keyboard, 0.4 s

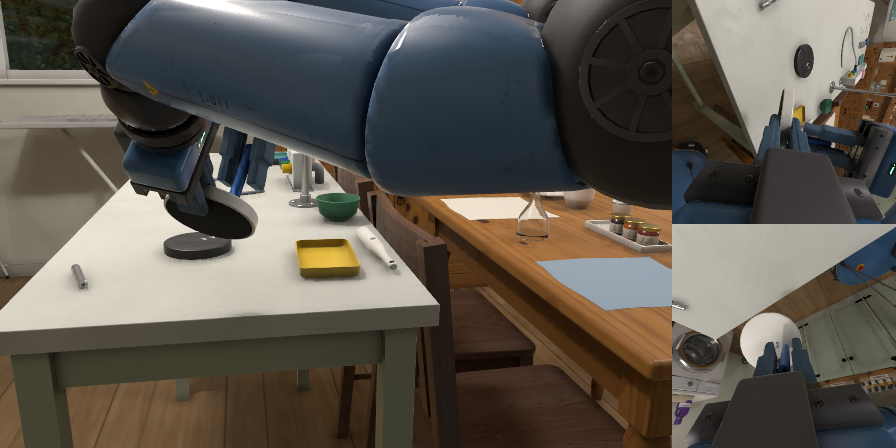R -101 114 624, -16 88 -44, 96 4 -28, 23. L -141 123 575, -3 65 76, 22 -74 64, 15. Camera 266, 0 26 97, 100 0 0

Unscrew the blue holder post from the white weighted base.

R> d2 s2 k11 e36 l31 L> x15
